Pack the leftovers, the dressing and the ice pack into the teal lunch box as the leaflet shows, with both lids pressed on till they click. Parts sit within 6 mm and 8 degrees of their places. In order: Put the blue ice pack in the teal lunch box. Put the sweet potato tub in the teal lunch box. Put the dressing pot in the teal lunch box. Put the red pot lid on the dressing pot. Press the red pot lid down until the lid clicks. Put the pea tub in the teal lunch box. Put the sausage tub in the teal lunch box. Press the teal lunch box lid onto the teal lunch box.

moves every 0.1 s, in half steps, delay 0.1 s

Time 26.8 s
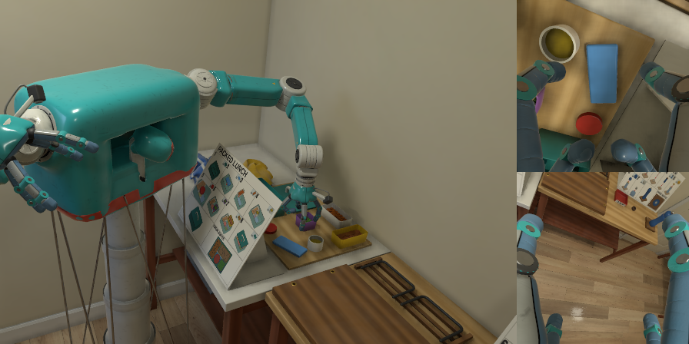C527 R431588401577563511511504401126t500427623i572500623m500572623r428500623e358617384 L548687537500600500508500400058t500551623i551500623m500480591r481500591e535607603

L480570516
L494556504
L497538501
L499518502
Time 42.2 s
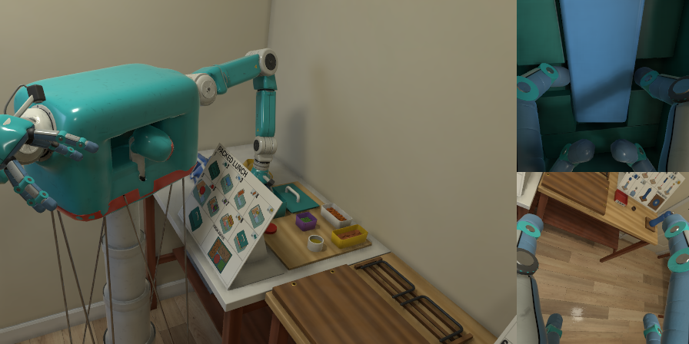C527 R431588401577563511511504401126t500427623i572500623m500572623r428500623e358617384 L517712606492599491467489406051t500544623i544500623m500480591r481500591e510591634

Lt500498500i492500501
Lt500497500i490500500
Lt500496500i488500499
Li488500498
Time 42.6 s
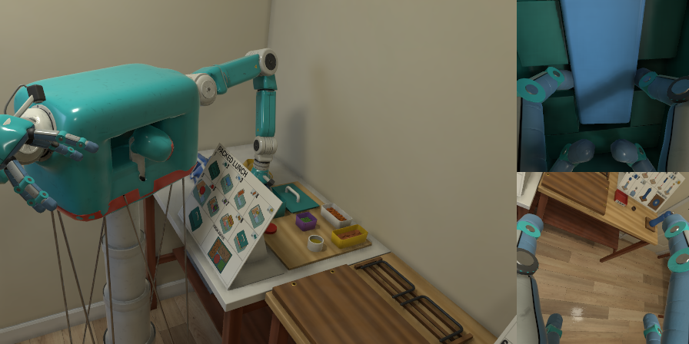C527 R431588401577563511511504401126t500427623i572500623m500572623r428500623e358617384 L517712606492599491467489406050t500544623i540500624m500480591r481500591e510591634

Lt500495500
Lt500494499i491500498
hold
hold
L498488499506500502500
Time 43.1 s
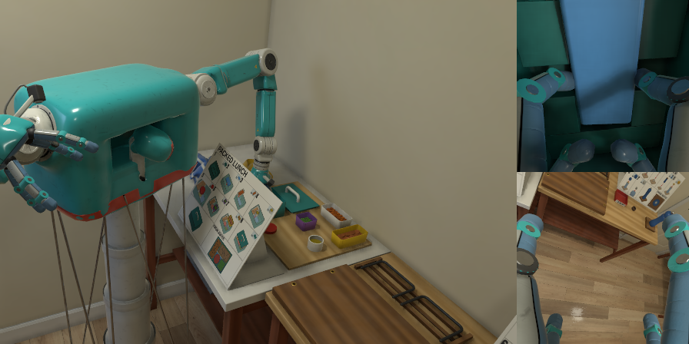C527 R431588401577563511511504401126t500427623i572500623m500572623r428500623e358617384 L517712606492599491467489406050t500544623i539500623m500480591r481500591e510591634

L498480499513502505500
L501478498517504505500
L501480498519504506500
hold
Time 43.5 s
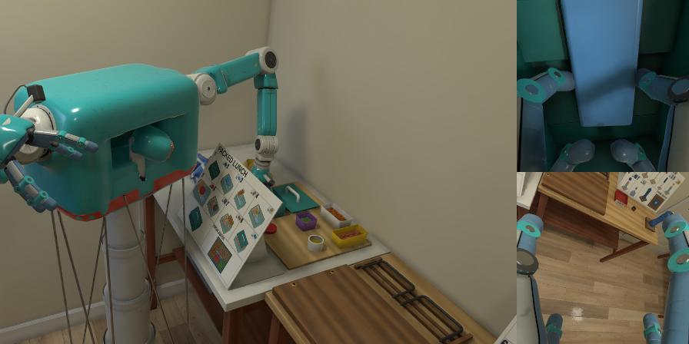C527 R431588401577563511511504401126t500427623i572500623m500572623r428500623e358617384 L517708606489599503466499406050t500544623i539500623m500480591r481500591e511589634

hold
hold
L496508505488498497500
L493516506479496493500
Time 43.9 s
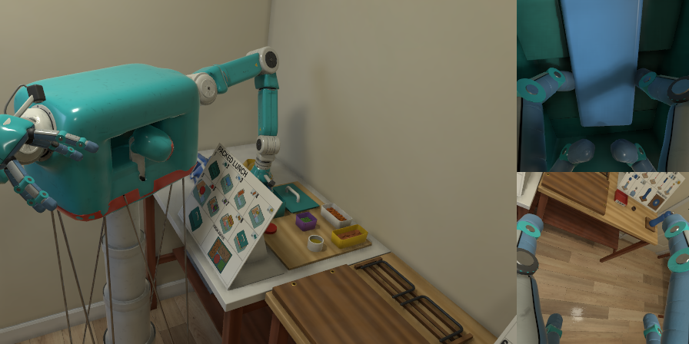C527 R431588401577563511511504401126t500427623i572500623m500572623r428500623e358617384 L517708606488599504465499406050t500544623i539500623m500480591r481500591e511590634

L492512510485498494500
L494504508
L498500504504500502500
L502498501508500506500
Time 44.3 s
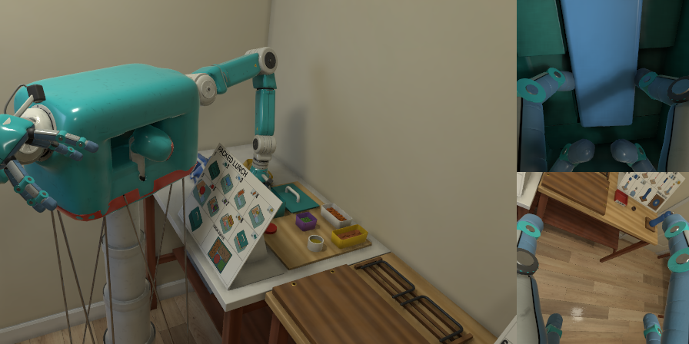C527 R431588401577563511511504401126t500427623i572500623m500572623r428500623e358617384 L515711607491599495467493406050t500544623i539500623m500480591r481500591e510589634

L505498498508500506500
L504498500506500502500
L501502503507500494500
L498506499507500488500
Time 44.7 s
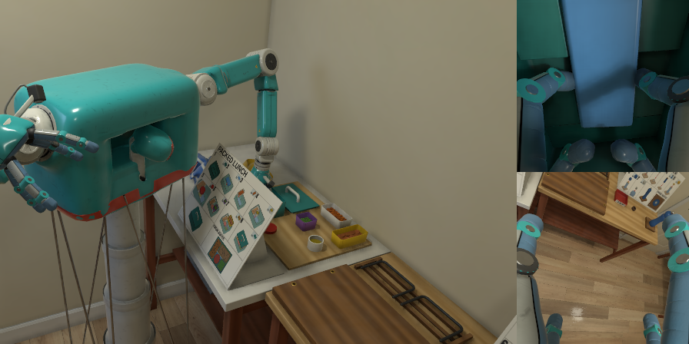C527 R431588401577563511511504401126t500427623i572500623m500572623r428500623e358617384 L516711608489599501467497406050t500544623i539500623m500480591r481500591e511591634

L497508497505500487500e506512496
L499508497
L502504496500500496500
Lt500499500i501500500
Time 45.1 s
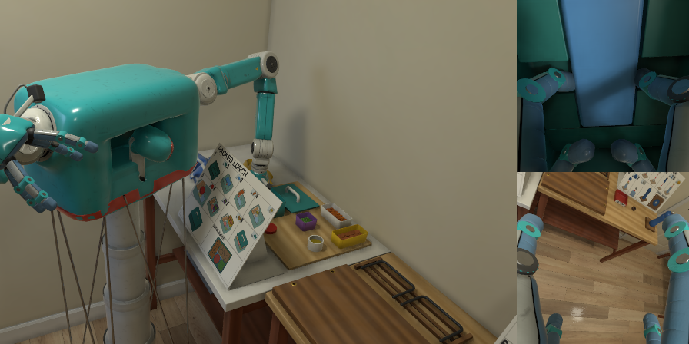C527 R431588401577563511511504401126t500427623i572500623m500572623r428500623e358617384 L516713607496600504467503406050t500544623i539500623m500480591r481500591e512593633

Lt500498500i502500500
Lt500497500i503500501
Lt500495500i503500501
L500500500t500499500i511500500
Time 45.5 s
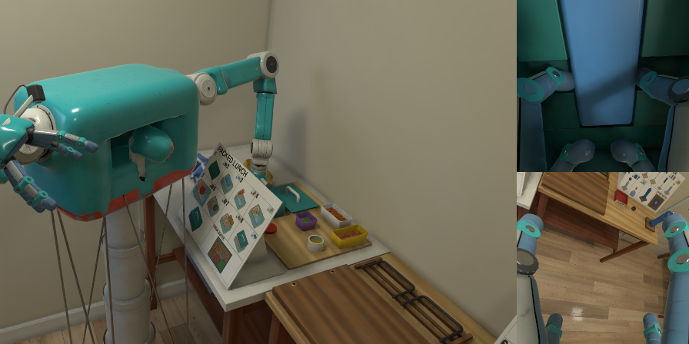C527 R431588401577563511511504401126t500427623i572500623m500572623r428500623e358617384 L516713607497600504467503406051t500544623i540500623m500480591r481500591e512593634

L500502500t500501500i514500500
Lt500504500i515500500
Lt500505500i515500499
Lt500502500i515500499
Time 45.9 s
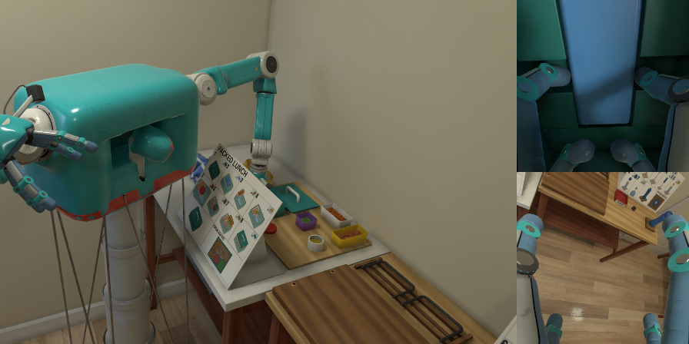C527 R431588401577563511511504401126t500427623i572500623m500572623r428500623e358617384 L516713607497600504467503406053t500546623i547500623m500480591r481500591e512593634

Li511500499
Lt500498500i502500500
Li495500501
hold
Li496500501
hold
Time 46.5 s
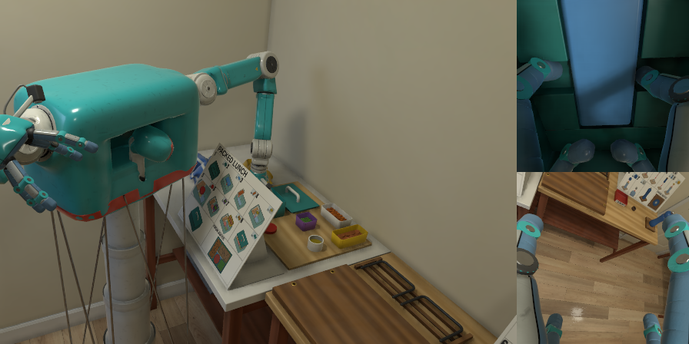C527 R431588401577563511511504401126t500427623i572500623m500572623r428500623e358617384 L516713607497600504467502406053t500546623i553500622m500480591r481500591e512593634

hold
L497482503
L497462503
L500438500
L499420497
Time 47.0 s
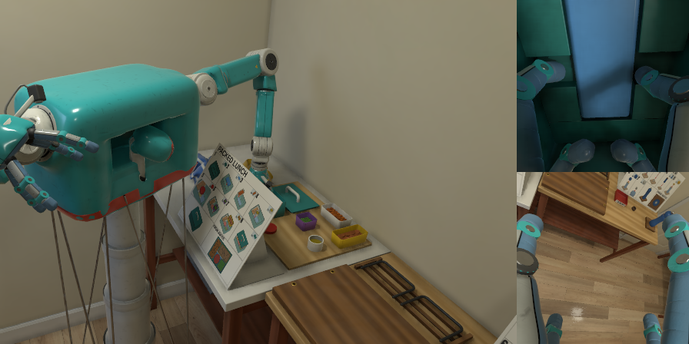C527 R431588401577563511511504401126t500427623i572500623m500572623r428500623e358617384 L516709607497600504467503406053t500546623i551500623m500480591r481500591e510589634

L501416498
L509426495
L537454483
L569480470
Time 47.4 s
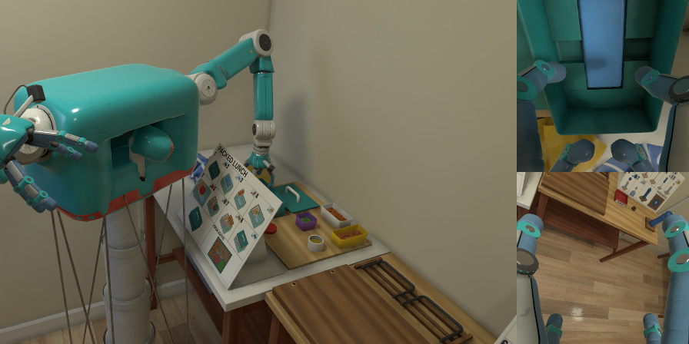C527 R431588401577563511511504401126t500427623i572500623m500572623r428500623e358617384 L517693606497600504467503406053t500546623i551500623m500480591r481500591e504575634

L590496460
L601502455498498499500
L604504452
L604506454499498497500
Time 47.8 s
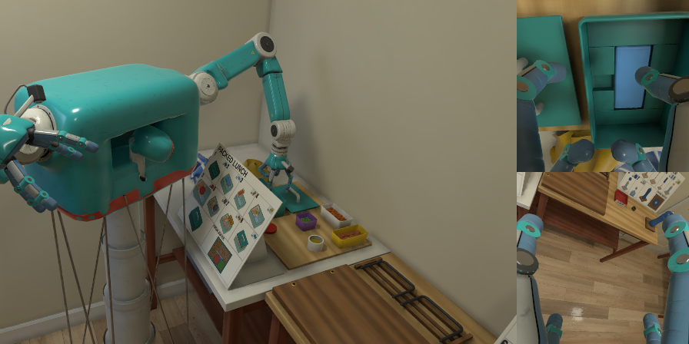C527 R431588401577563511511504401126t500427623i572500623m500572623r428500623e358617384 L535691598497600504467502405053t500546623i551500623m500480591r481500591e509580633

L604508454497498497500
L606510453e550554462
L604508454499498497500
L604506452
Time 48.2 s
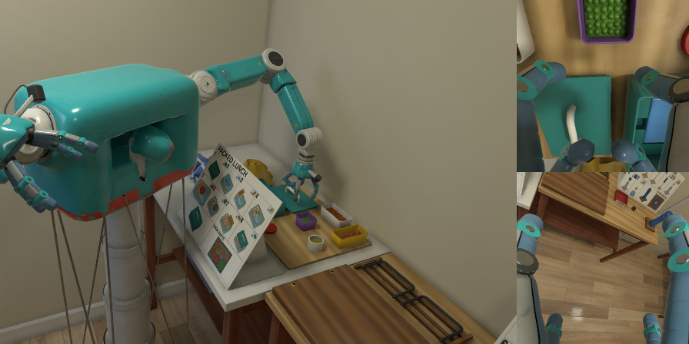C527 R431588401577563511511504401126t500427623i572500623m500572623r428500623e358617384 L558693588498600502469501405053t500546623i551500623m500480591r481500591e519593627

L604506454499500497500
L601504455497500497500
L582502465
L556500474499498497500
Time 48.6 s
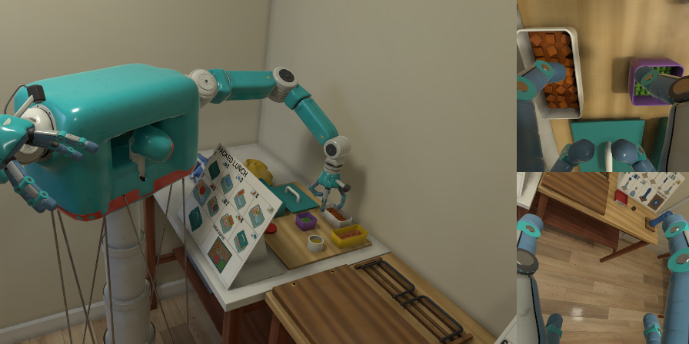C527 R431588401577563511511504401126t500427623i572500623m500572623r428500623e358617384 L580694578499600501470500405053t500546623i551500623m500480591r481500591e529604614

L529498488
hold
hold
hold
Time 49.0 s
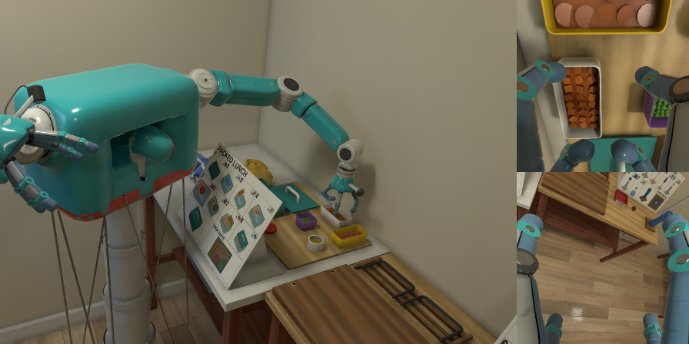C527 R431588401577563511511504401126t500427623i572500623m500572623r428500623e358617384 L588695574500600500471500404053t500546623i551500623m500480591r481500591e533608608

Lt500491500i493500501m500506502r506500502
Lt500485502i489500501
Lt500486502i492500502m500506502r506500502
Lt500486501i492500502m500506502r506500502
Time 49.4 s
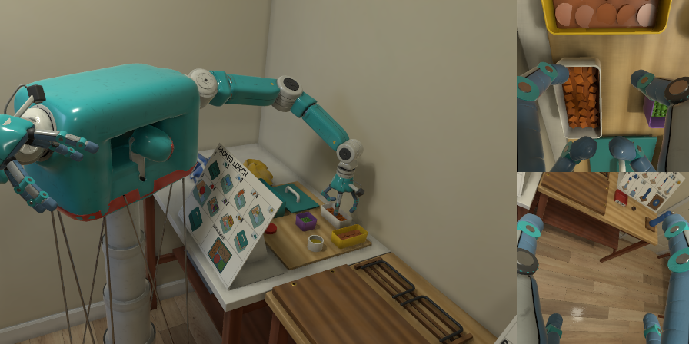C527 R431588401577563511511504401126t500427623i572500623m500572623r428500623e358617384 L588695574500600500471500404038t500536625i544500624m500485593r485500593e533608608

Lt500484499i492500502m500506501r506500501
Lt500485498i490500501m500506501r506500501
Li489500500m500506501r506500501
Lt500495499i488500499m500506501r506500501
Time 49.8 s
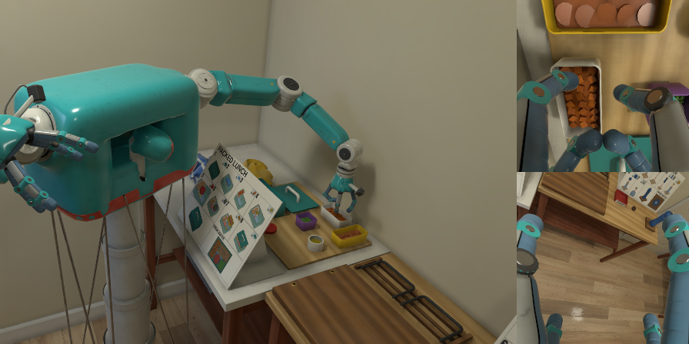C527 R431588401577563511511504401126t500427623i572500623m500572623r428500623e358617384 L588695574500600500471500404017t500520624i537500626m500489595r490500595e533608608

Li488500499m500506501r506500501
Li489500498m500507501r506500501
Li489500498m500507501r506500500
Li492500498m500507501r506500501
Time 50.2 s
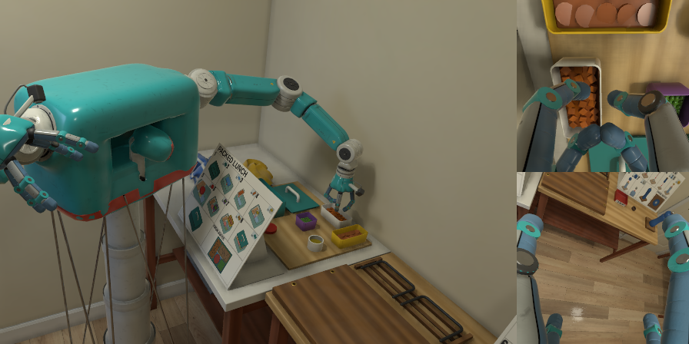C527 R431588401577563511511504401126t500427623i572500623m500572623r428500623e358617384 L588695574500600500471500404012t500515623i523500625m500490601r494500599e533608608

Lm500507501r505500501
Lm500507501r503500502
Lm500507501r502500503
Lm500507501r501500503
Lm500506501r501500503
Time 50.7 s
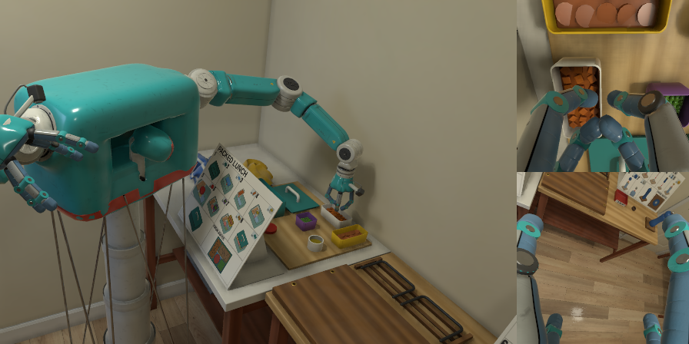C527 R431588401577563511511504401126t500427623i572500623m500572623r428500623e358617384 L588695574500600500471500404010t500515623i516500623m500492609r496500608e533608608

Lm500504501r500500503
Lm500503502r499500503
Lm500502502r499500504
Lm500502502r499500504
Lm500500503r498500504
Lm500500503r497500504
Lm500499503r497500504
Lm500498503r497500504
Lm500497503r496500503
Lm500496503r496500503
L498500504m500496503r497500503
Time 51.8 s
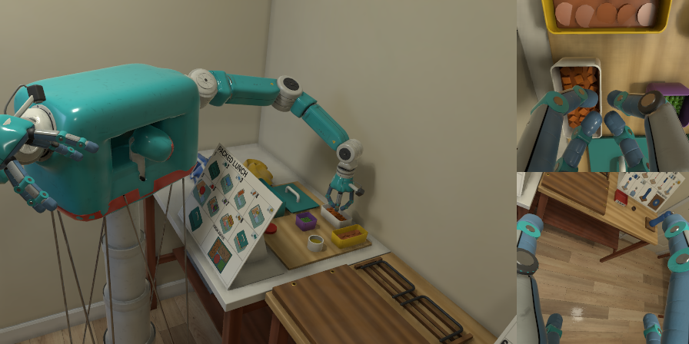C527 R431588401577563511511504401126t500427623i572500623m500572623r428500623e358617384 L588695574500600500471500404013t500515623i516500623m500489619r488500620e533608608

L490516524m500497503r498500502
L482536542501498498500
L483546536
L490548520
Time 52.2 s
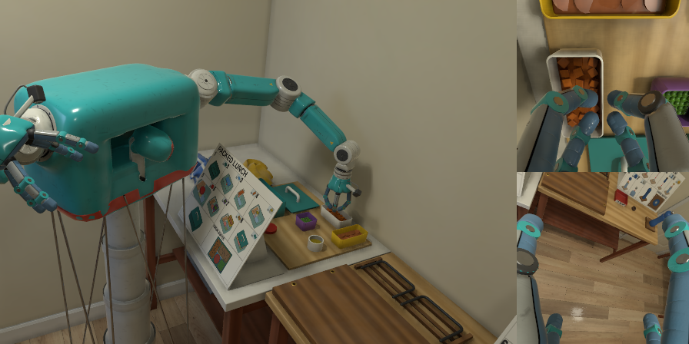C527 R431588401577563511511504401126t500427623i572500623m500572623r428500623e358617384 L586699579500600500471501404017t500515623i516500623m500485623r485500623e531609611

L497536507
L499520502
L498508499
hold
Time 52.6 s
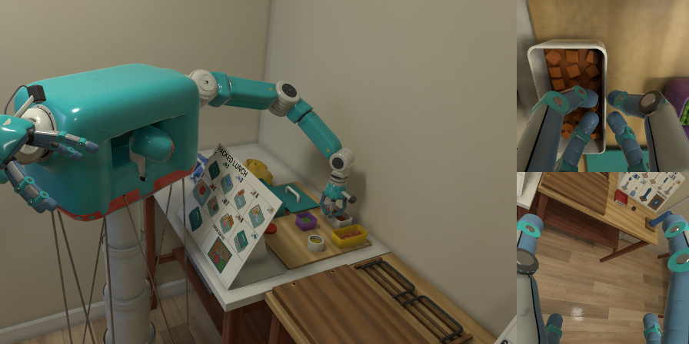C527 R432588401577563511511504401126t500427623i572500623m500572623r428500623e358617384 L585707581501600500471501404017t500515623i516500623m500485623r485500623e531614610

hold
hold
Lt500491499i493500500m500507500r507500500
Lt500484495i489500496m500512495r511500496
Lt500485494i488500495m500512494r512500495
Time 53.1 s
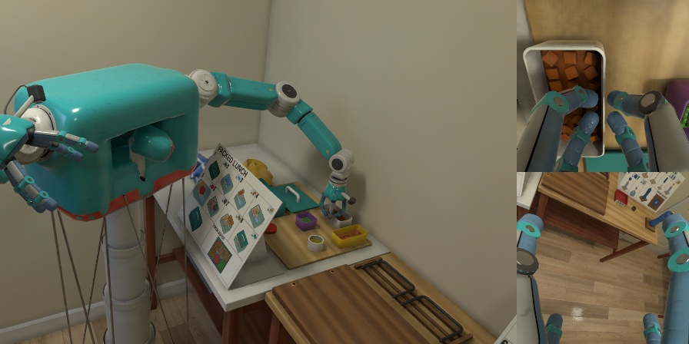C527 R431588401577563511511504401126t500427623i572500623m500572623r428500623e358617384 L585707581501600501471501404010t500511623i513500623m500488624r488500623e531614610

Lt500484491i487500493m500514492r513500493
Lt500481488i486500492m500513492r513500492
Lm500513492r513500492
Lt500482489i487500492
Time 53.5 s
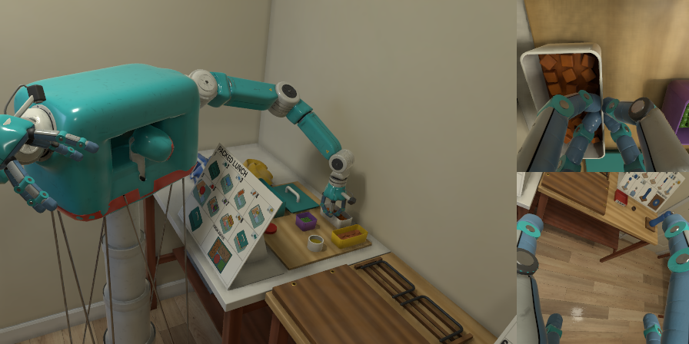C527 R431588401577563511511504401126t500427623i572500623m500572623r428500623e358617384 L585707581501600501471501404002t500506622i510500622m500491622r492500621e531614610

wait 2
L497478503500498500500
L487456505500492500500
L459432515500474500500
L429418525500456500500
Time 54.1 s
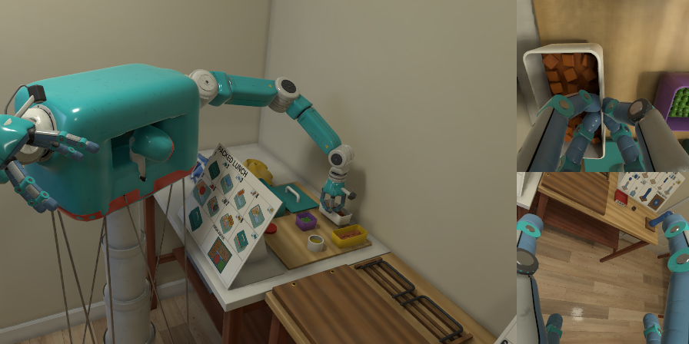C527 R432588401577563511511504401126t500427623i572500623m500572623r428500623e358617384 L581700583501600500480501402002t500505622i510500622m500490622r492500621e529607615

L408420533500444500500
L400434536502438501500
L399460534502436501500
L398484536502436501500
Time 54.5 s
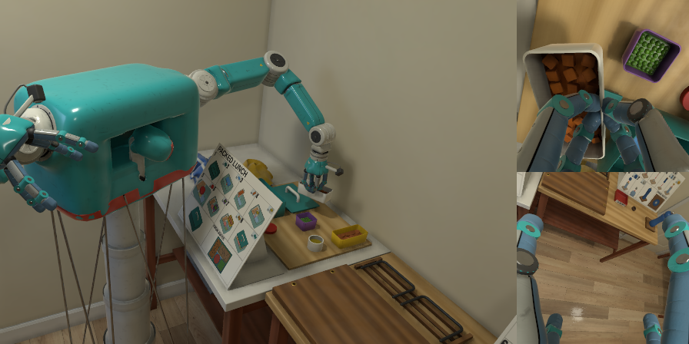C527 R431588401577563511511504401126t500427623i572500623m500572623r428500623e358617384 L564687589501600501518501402002t500505622i510500622m500490622r492500621e520593626

L398494536500436500500
L398496536500436500500
L399496534502436501500
L401498535502436501500
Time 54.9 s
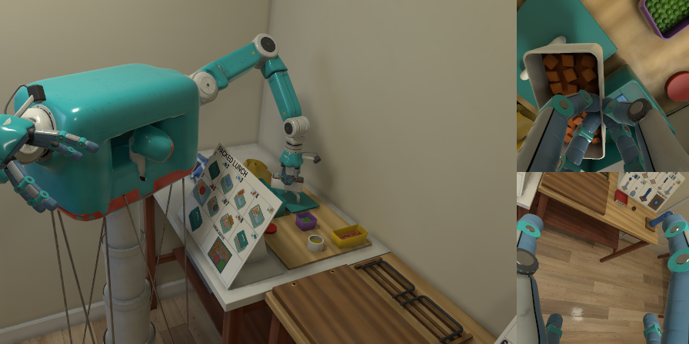C527 R431588401577563511511504401126t500427623i572500623m500572623r428500623e358617384 L542686597500600501560501420002t500505622i510500622m500490622r492500621e510580632

L400498536503436499500
L403498535501438498500
L421508528500448500500
L444516520502462501500
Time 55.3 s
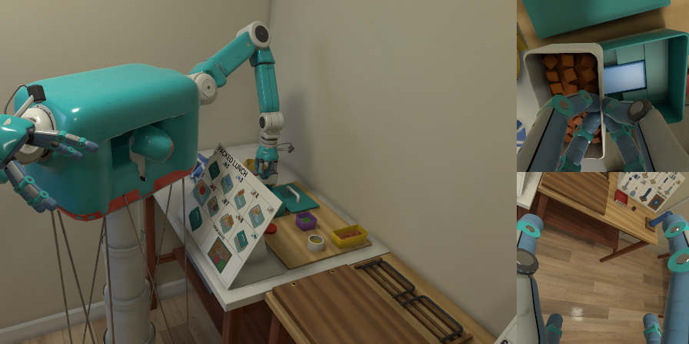C527 R431588401577563511511504401126t500427623i572500623m500572623r428500623e358617384 L521686604500600501589501455002t500505622i510500622m500490622r492500621e502570633

L472514510502480501500
L490504502
hold
hold
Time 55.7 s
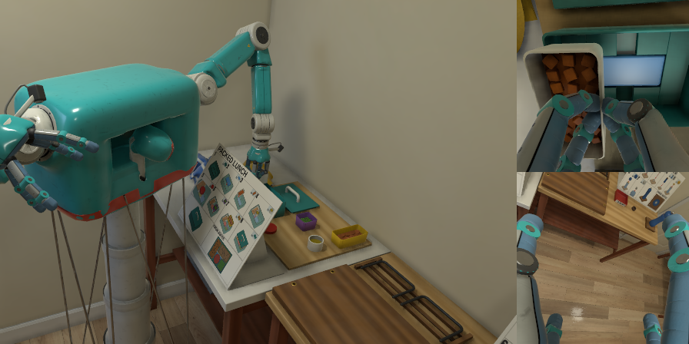C527 R431588401577563511511504401126t500427623i572500623m500572623r428500623e358617384 L516689606499600501594501467002t500505622i510500622m500490622r492500621e502570634

L504504500510502506500
L507514499517504511500
L505528498514502508500
L503538499
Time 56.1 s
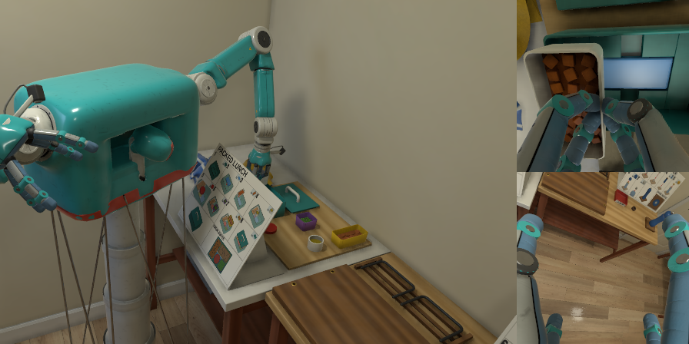C527 R431588401577563511511504401126t500427623i572500623m500572623r428500623e358617384 L517692606494599509594508466002t500505622i510500622m500490622r492500621e504574634

L499544502
L497544501
L498534499
L500524500
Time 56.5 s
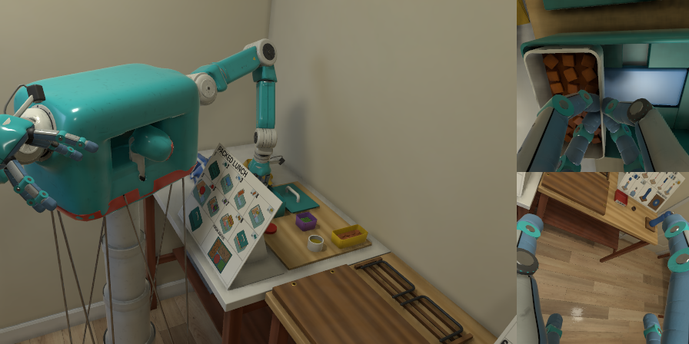C527 R431588401577563511511504401126t500427623i572500623m500572623r428500623e358617384 L517701606494599510594509466002t500505622i510500622m500490622r492500621e509583634

hold
hold
hold
L500498500t500506499i507500500m500493500r493500502
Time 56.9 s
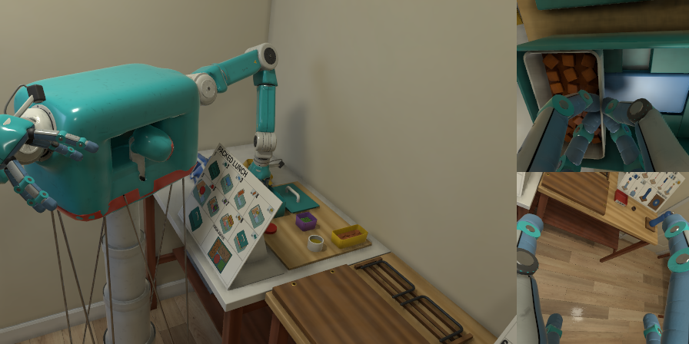C527 R431588401577563511511504401126t500427623i572500623m500572623r428500623e358617384 L517704606494599510594509467002t500505622i510500622m500490622r492500621e510587634

Lt500509499
Lt500509499
Lt500511499i506500500m500493499r495500501
Lt500505501i501500500m500498501r498500500
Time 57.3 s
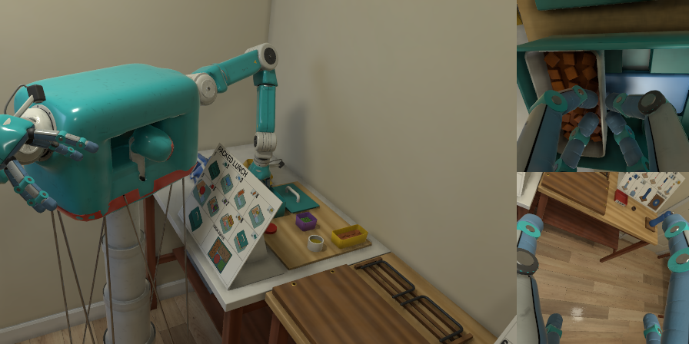C527 R431588401577563511511504401126t500427623i572500623m500572623r428500623e358617384 L517704606494599510594509466018t500515621i517500622m500484622r486500623e510587634

Lt500501502i499500501m500500501
Lt500497502m500502502
Li498500501
Lm500502500
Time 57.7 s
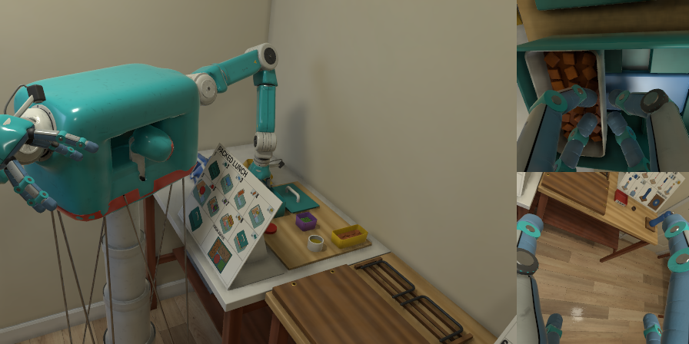C527 R431588401577563511511504401126t500427623i572500623m500572623r428500623e358617384 L517704606494599510594509466019t500516623i516500623m500483623r485500623e510587634

hold
Lm500501500
hold
L498496499t500494501i499500493m500501493r501500493
L498480499t500489502i502500474m500498474r498500474
L500460500t500487500i505500470m500495470r495500470
L503442499500502500500i505500479m500495479
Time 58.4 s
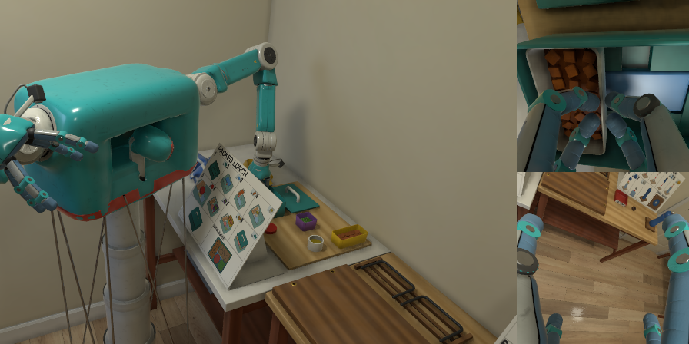C527 R431588401577563511511504401126t500427623i572500623m500572623r428500623e358617384 L517702606494599510594509466009t500510625i513500614m500488614r488500614e509585634

L506436492498506499500i504500489m500495493
L525454467496522500500t500495498i503500496m500497498r497500497
L547480439494538504500t500498499m500498497
L565498423494548504500
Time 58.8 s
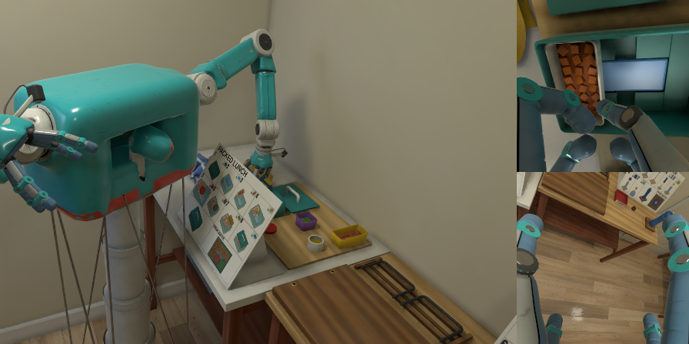C527 R431588401577563511511504401126t500427623i572500623m500572623r428500623e358617384 L519691603495599509591508459005t500500623i518500591m500482594r481500592e506576634

L571504413494554504500e550554480
L573506409493556501500e554562470
L573506409493558501500e555558462
L568512414493558501500
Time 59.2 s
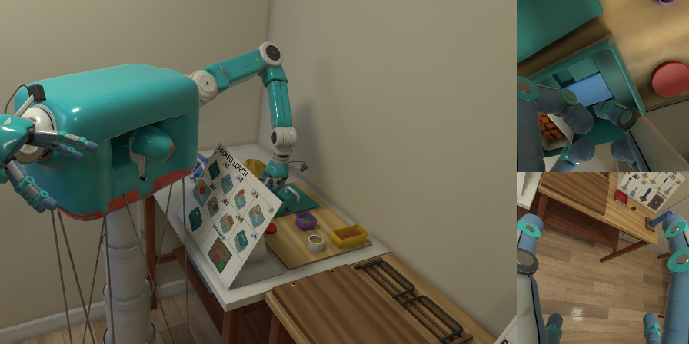C527 R431588401577563511511504401126t500427623i572500623m500572623r428500623e358617384 L534691584496600506568507427005t500499623i519500591m500481591r481500591e516588629

L573512409494558500500
R500498500 L573514409494556500500
L573512409494556500500
L572508411494558500500
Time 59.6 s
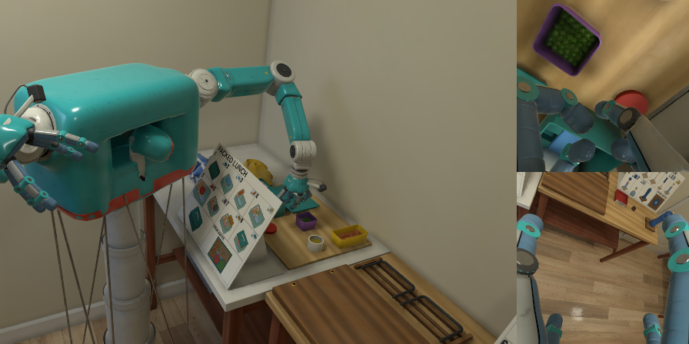C527 R431588401577563511511504401126t500427623i572500623m500572623r428500623e358617384 L549695564498600503532504405005t500499623i519500591m500481591r481500591e527601618

L568504416494556498500
L554502432494544498500
L538502451496532498500
L520500474
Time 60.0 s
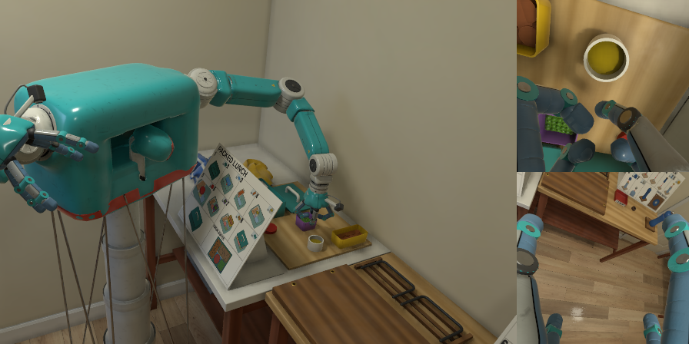C527 R432588401577563511511504401126t500427623i572500623m500572623r428500623e358617384 L565696545499600500491500400005t500499623i519500591m500481591r481500591e535610602

L505498493501506498500
hold
L497498501
Lt500497497i494500502
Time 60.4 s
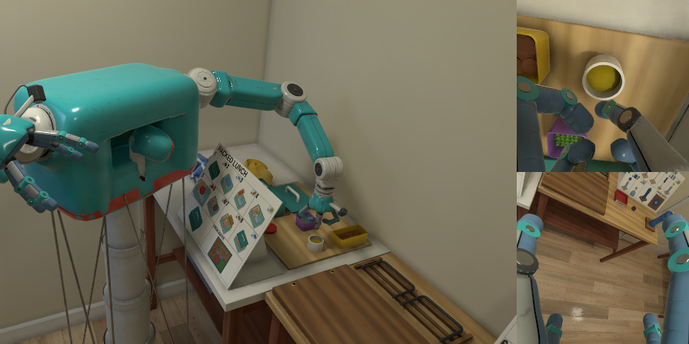C527 R431588401577563511511504401126t500427623i572500623m500572623r428500623e358617384 L566697543500600500485500401005t500499623i519500591m500481591r481500591e536611601

Lt500509502
Lt500512503i501500505
Lt500512503i508500507
Lt500512502
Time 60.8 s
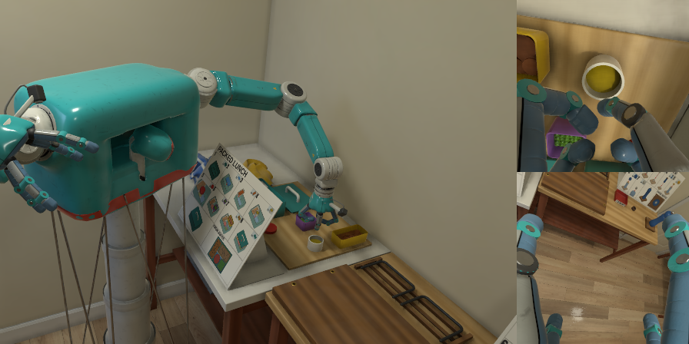C527 R431588401577563511511504401126t500427623i572500623m500572623r428500623e358617384 L566697543500600500486500401011t500505624i515500594m500481591r481500591e536611601

Lt500512502i508500506
Lt500512501i505500505
Lt500512500i504500504
Lt500512500i503500504
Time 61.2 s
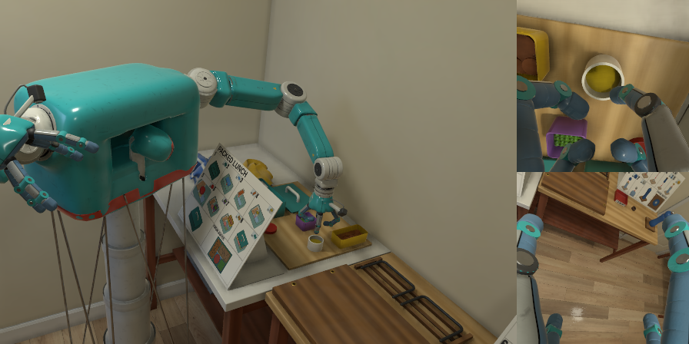C527 R431588401577563511511504401126t500427623i572500623m500572623r428500623e358617384 L566697543500600500486500401026t500520626i525500601m500481591r481500591e536611601

Lt500512499i503500504
Lt500512499i503500504
Lt500511498i503500504
Lt500512498i503500504
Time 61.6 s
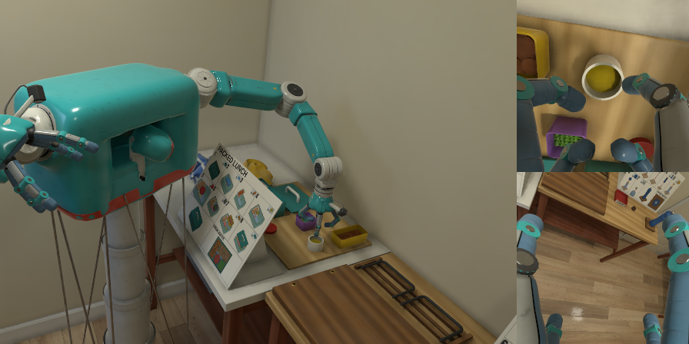C527 R431588401577563511511504401126t500427623i572500623m500572623r428500623e358617384 L566697543500600500486500401040t500534625i528500606m500481591r481500591e536611601

Lt500513497i503500504
Lt500510498i503500504
Li504500503
Li504500503
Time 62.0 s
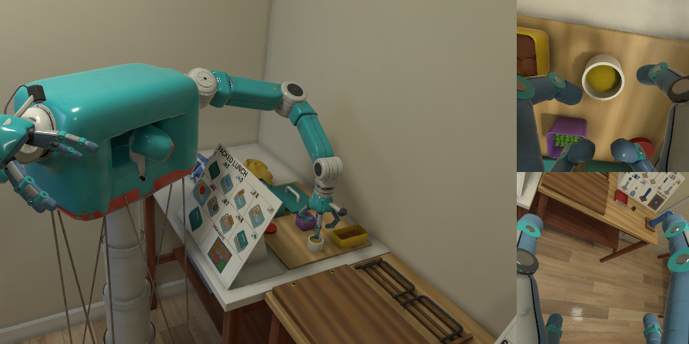C527 R431588401577563511511504401126t500427623i572500623m500572623r428500623e358617384 L566697543500600500486500401055t500549622i532500611m500481591r481500591e536611601

Lt500502500i504500503
Lt500502500i504500503
Lt500504501i504500503
Lt500504501i504500503
Li504500503
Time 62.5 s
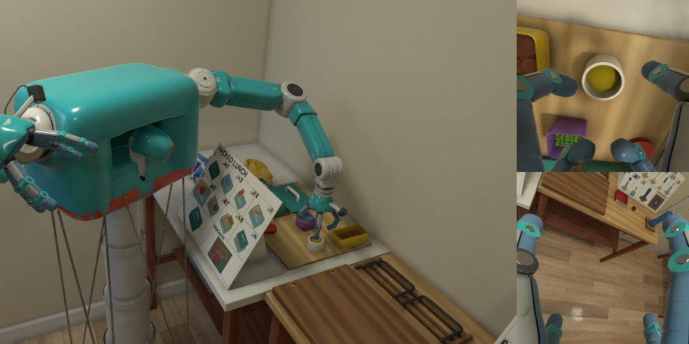C527 R431588401577563511511504401126t500427623i572500623m500572623r428500623e358617384 L566697543500600500486500401060t500554623i539500616m500481591r481500591e536611601

Li504500502
Li504500502
Li505500502
hold
Li505500502
Li505500502
Li505500502
Li505500501
Li505500501
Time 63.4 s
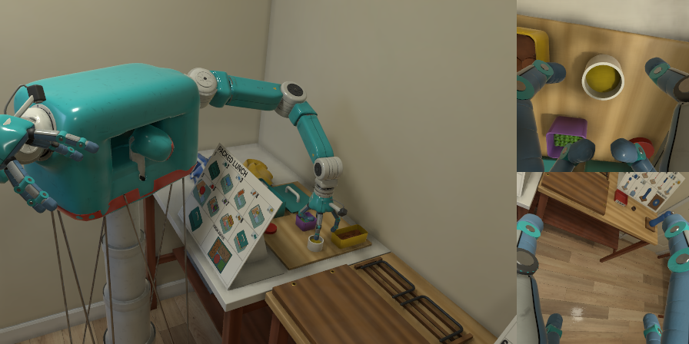C527 R431588401577563511511504401126t500427623i572500623m500572623r428500623e358617384 L566697543500600500486500401062t500556623i552500622m500481591r481500591e536611601

Li504500501
hold
L497500503
L488516514
L480536526498498499500
L482548523
